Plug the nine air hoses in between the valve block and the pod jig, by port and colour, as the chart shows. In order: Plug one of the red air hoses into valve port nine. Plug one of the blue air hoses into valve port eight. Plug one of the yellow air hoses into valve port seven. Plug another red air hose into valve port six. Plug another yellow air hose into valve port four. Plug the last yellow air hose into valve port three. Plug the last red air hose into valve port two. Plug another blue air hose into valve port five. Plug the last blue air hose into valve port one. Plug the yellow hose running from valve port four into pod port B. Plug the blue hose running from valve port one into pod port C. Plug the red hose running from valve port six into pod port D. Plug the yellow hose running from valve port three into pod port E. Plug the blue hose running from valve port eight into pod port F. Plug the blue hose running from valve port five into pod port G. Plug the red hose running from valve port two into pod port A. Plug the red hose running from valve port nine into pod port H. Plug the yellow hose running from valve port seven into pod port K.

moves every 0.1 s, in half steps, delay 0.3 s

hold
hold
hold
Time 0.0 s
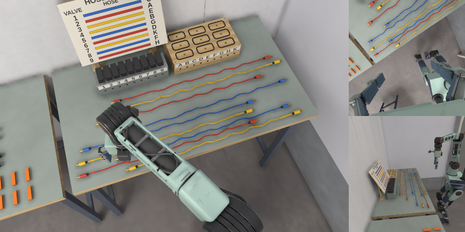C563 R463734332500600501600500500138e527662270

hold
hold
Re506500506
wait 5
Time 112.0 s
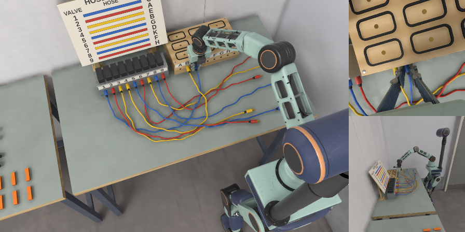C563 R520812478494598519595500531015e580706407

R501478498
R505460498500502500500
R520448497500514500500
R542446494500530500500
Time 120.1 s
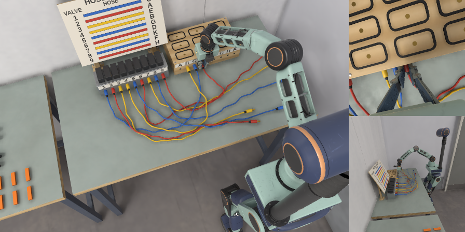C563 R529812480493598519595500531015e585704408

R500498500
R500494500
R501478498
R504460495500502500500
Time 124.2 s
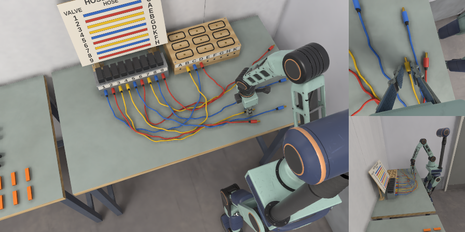C563 R578820421519598506530500405020e587676378

hold
hold
R497480501500494500500
R496456505500484500500
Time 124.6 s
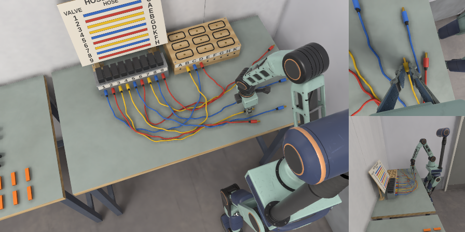C563 R578820421519598506530500405015e587676378

R489434513499468502500
R479426524497454501500
R467430539498448499500
R456442552500446500500
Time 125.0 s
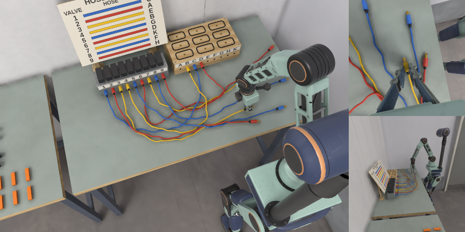C563 R578813422518598508538500408015e589673375

R449458560500446500500
R447470566500444500500
R444484569499444502500
R443494571501446503500e502524549
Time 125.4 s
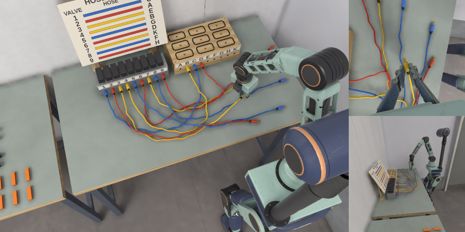C563 R570799431514598514570500429015e595669368

R442502573501446503500
R445510572502446501500
R447518572502446501500
R447526572501444503500
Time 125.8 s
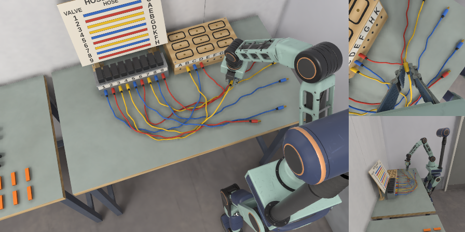C563 R558796446508598518593499463015e594673377

R452534570501444503500
R458538566501448503500
R466540556501460503500
R476538545501472503500
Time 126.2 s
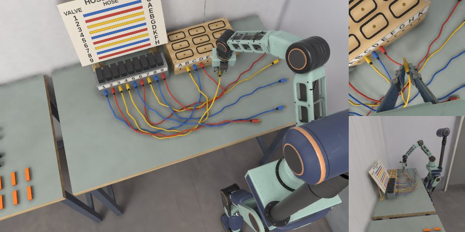C563 R546801461500598519600499504015e593683390

R484532533
R491522520502496501500
R494512511
R498506506
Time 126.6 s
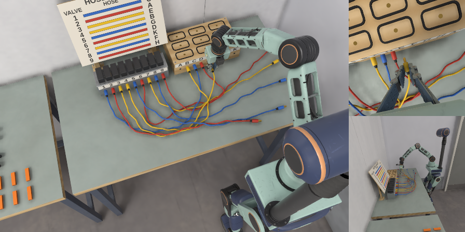C563 R539809473494598518595500531015e593695402

hold
hold
hold
R502502511
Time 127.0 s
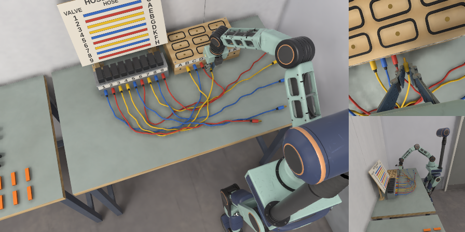C563 R538811475494598518595500531015e592698405

R503502520
R500502523
R495500521502500501500
R492500523e500518513
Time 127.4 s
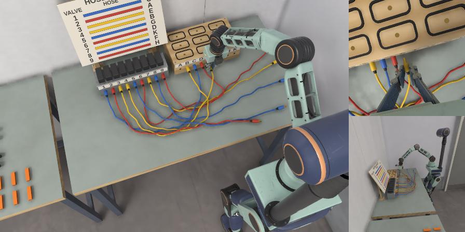C563 R539811477494598518595500531015e592699405

R493500525
R491502531
R489502530
R490502528
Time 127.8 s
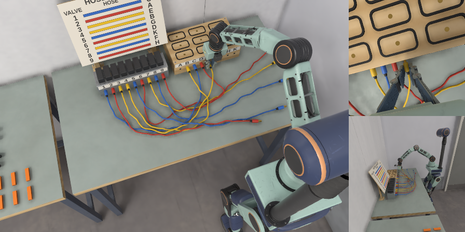C563 R538811481494598518595500531015e592702408

hold
R498500506
R502500494
R503500492
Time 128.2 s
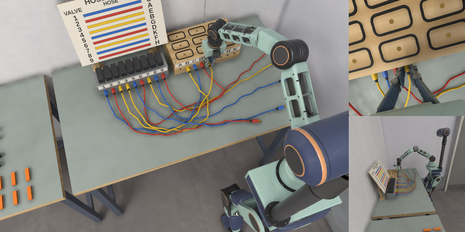C563 R537811483495598517595500531015e590706410

hold
hold
R501498498498500499511
R500498500
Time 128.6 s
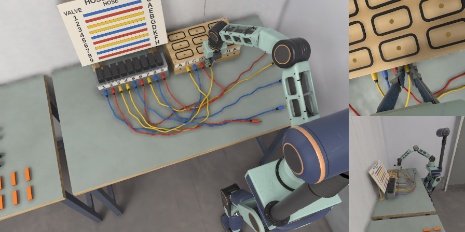C563 R537812483493598519595500531015e591703409

hold
R500496500
R501480498
R506460496500502500500
R526446492500514500500
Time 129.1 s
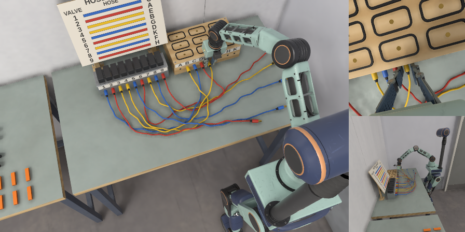C563 R537811483494598519595500531026e591704409

R551444488500530500500
R581454482501544498500
R603466477501554498500
R617478475498560499500
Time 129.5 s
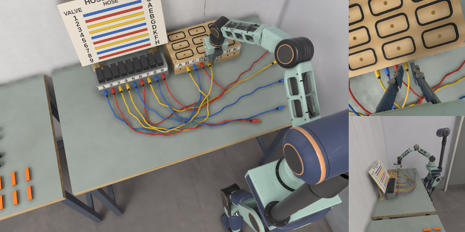C563 R539804482494598519596500527026e593699406

R619486476498560499500
R617492475498558499500e530468468
R615496475498558499500e528474474
R619500474499560497500e523478476
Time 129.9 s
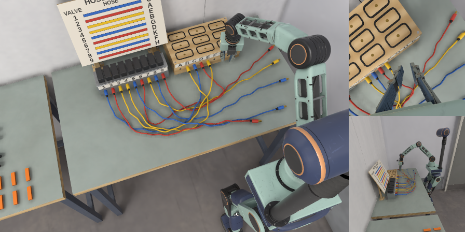C563 R560796477502598520599500489026e599687396

R615504475499558497500
R615508475498558499500
R615512475498560499500
R615518475499560497500
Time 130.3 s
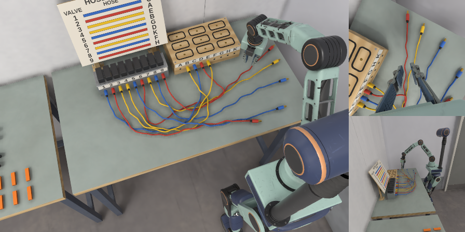C563 R589795471511598517582500443026e606680389

R610524475499556497500
R592528479500546500500
R569530484500532500500
R537526490499516497500
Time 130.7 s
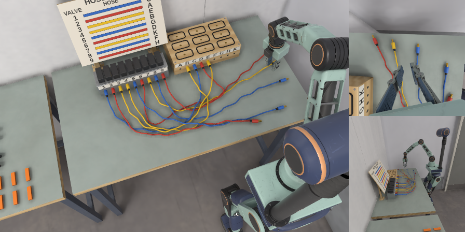C563 R611798466516598511554500416026e609679388

R517520495
R504510499
R500504500
hold
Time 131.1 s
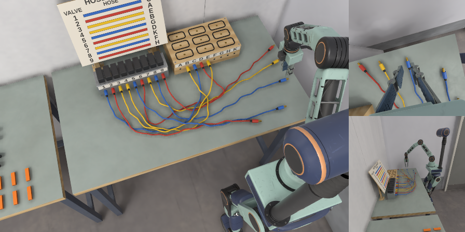C563 R627804463519598506530500405026e612681390

hold
R498520499
R494540498
R492554497500498500500
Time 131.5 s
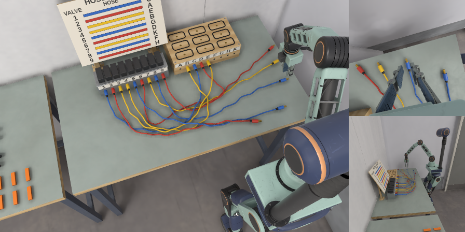C563 R627805463519598506531500405026e612681391

R494552498e503520522
R497542497
R498530499
R498518499
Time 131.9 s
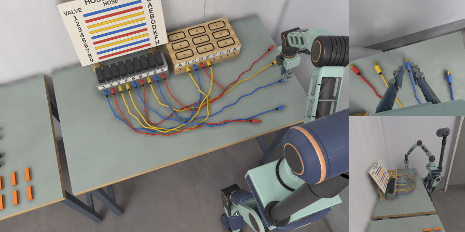C563 R626812462519598506531499405026e611684394

R500508500
hold
hold
R500502500500500500475
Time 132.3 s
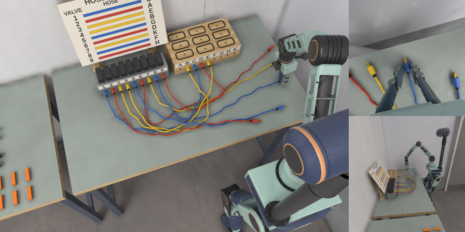C563 R625819462519598506532500405026e611687397

hold
hold
hold
hold
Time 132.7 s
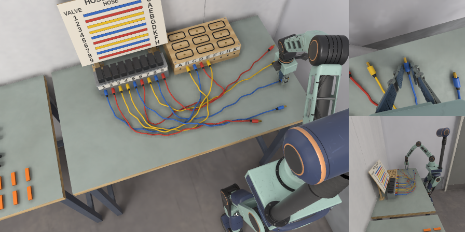C563 R625819462519598507532500405023e611687397

hold
hold
hold
R498478499500494500500
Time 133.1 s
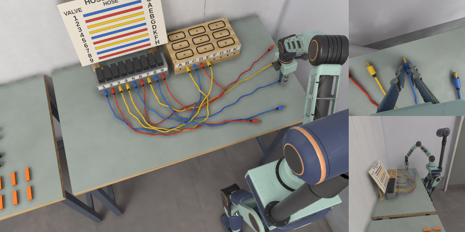C563 R625820462519598506532500405015e611687397

R494450500500486500500
R478420503500468500500
R459406502499454502500
R435408503499446502500
R418424505500444500500
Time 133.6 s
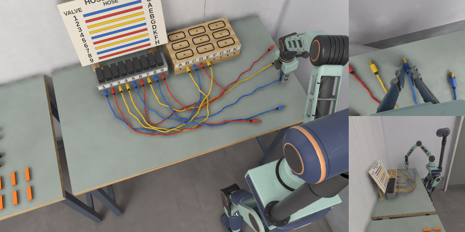C563 R625815462519598507536500407015e612684394

R402446506498446499500
R395464510497448501500
R388480511499446502500
R386492511499444502500e490508511
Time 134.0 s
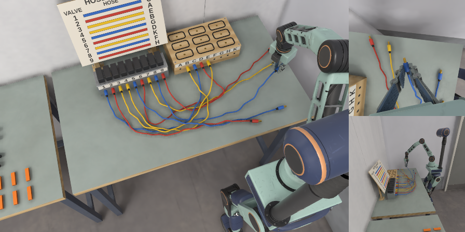C563 R612796463515598514569500427015e611676383

R385504513500444500500e488514523
R388514516501446503500
R389526520501446503500
R395536522501446503500
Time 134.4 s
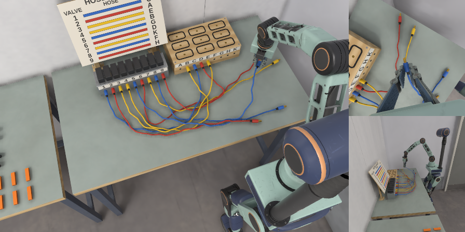C563 R588790465508598518592499461015e608675382

R402548527499446502500
R410556532501450503500
R431558533501462503500
R456552529502476501500
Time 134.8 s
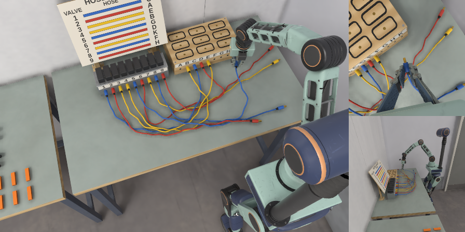C563 R564795469500598519600500501015e603682391

R476540521
R488528517502498501500
R497514509
R499506504
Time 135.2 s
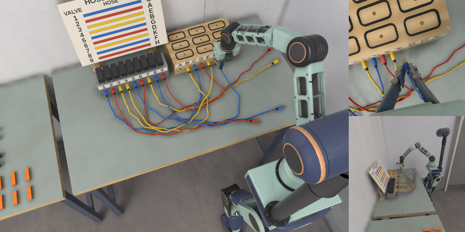C563 R549807475494598518595500530015e598694403

hold
hold
hold
R502500511
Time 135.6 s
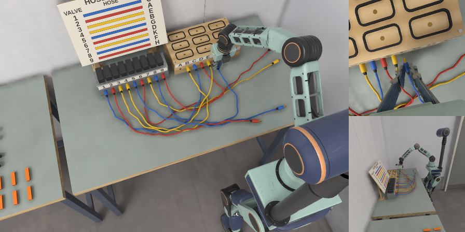C563 R547811478494598519595500531015e597697405

R505502521
R502502524
R495500521
R490498522
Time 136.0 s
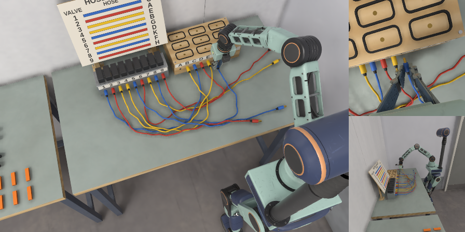C563 R547811479494598519595500531015e597698406

R491500525
R491502531e501524515
R491500531
R491502531
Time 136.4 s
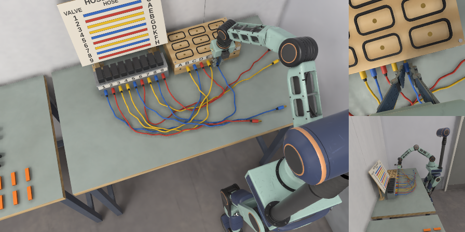C563 R546811484495598518595500531015e596701408

R492502523
R498500506
R502500494
R503500492
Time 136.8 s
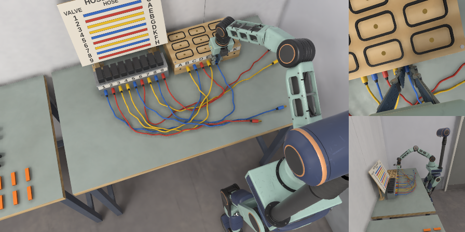C563 R546812486495598517595500531015e596706411

hold
hold
R501500498498500499511
R500500500
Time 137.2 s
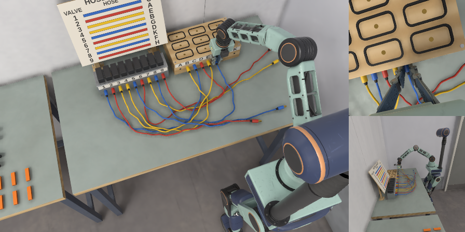C563 R546812486494598519595500531015e596703409

R499498502
R500496500
R501478498
R505460493500502500500
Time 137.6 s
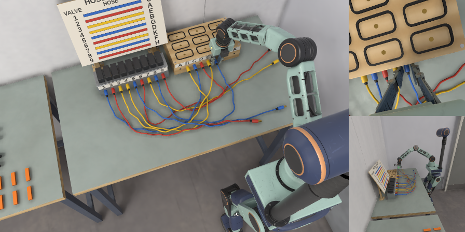C563 R546812486494598519595500531026e596704410

R522446480500514500500
R542444464500530500500
R568452445500546500500
R586466431500556500500
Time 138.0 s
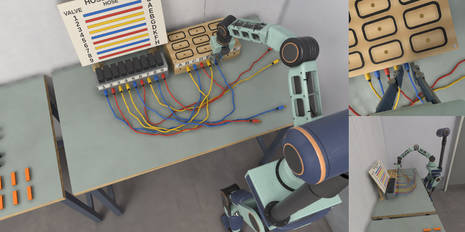C563 R546806485494598519596500529026e597701408

R595478423498558499500
R595486423498558499500
R595492423499560497500
R596496419499562497500
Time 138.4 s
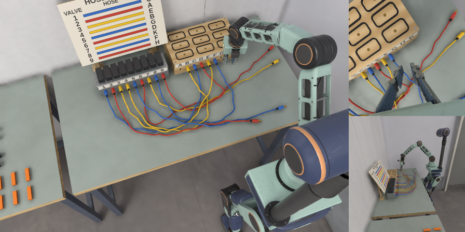C563 R562797472501598521600501494026e601686395

R594500421498560499500e515466444
R596504421496560499500
R595508423496558499500
R593512423498558499500
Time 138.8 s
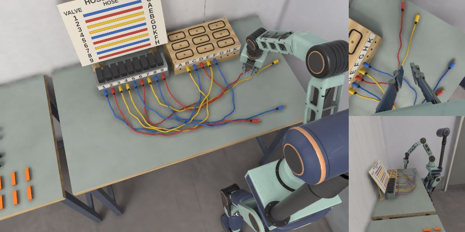C563 R583795455509598519587501451026e603674380

R593516422499560497500
R590522424497558497500
R574528439498544499500
R556532456498530499500
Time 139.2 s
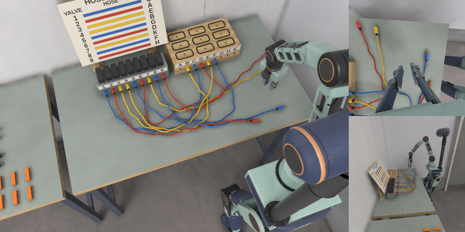C563 R603797438515598512558501418026e606668368

R533526473499516497500
R513520488499506497500
R501510496
hold
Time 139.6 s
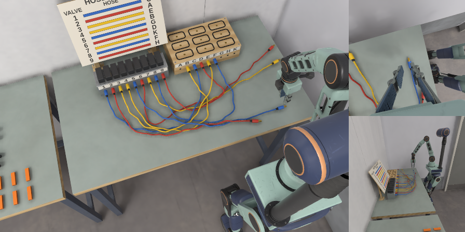C563 R618803425518598506531500405026e608667365

hold
R494520498
R489540496
R487552495
